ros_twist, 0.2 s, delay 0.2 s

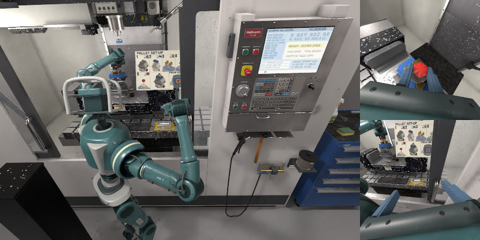R 335 -211 1452, 52 76 -39, 85 -50 17, 110. L 418 628 1445, 8 76 -65, 100 -10 0, 35. Base. Camera -171 -826 1886, 55 63 -55, 74 -67 -3

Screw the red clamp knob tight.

right_twist: {linear: {x: 0.000, y: 0.000, z: 0.000}, angular: {x: 0.00, y: 0.00, z: 0.00}}
right_gripper: {position: 0.110}
left_twist: {linear: {x: -0.002, y: 0.000, z: -0.003}, angular: {x: -0.01, y: -0.01, z: -2.06}}
left_gripper: {position: 0.024}
cmd_vel: {linear: {x: 0.000, y: 0.000}, angular: {z: 0.00}}
